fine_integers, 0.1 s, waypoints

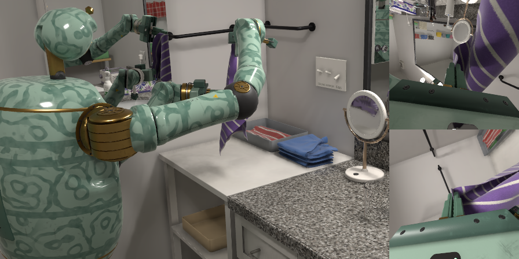R 694 -20 1328, 59 77 -23, -21 -12 -97, 2. L 627 -29 1170, 65 -76 -5, 76 65 3, 2. Base. Camera -456 -1134 1508, 62 74 -28, 75 -66 -7
69396,-2019,132787,-16936,6629,-4023,198,62746,-2948,116976,7177,14942,-6331,195,0,0,0

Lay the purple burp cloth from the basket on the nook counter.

70524,-3008,132287,-16823,7070,-4509,253,62690,-2102,117176,7647,14819,-5361,4,-74,15,-5
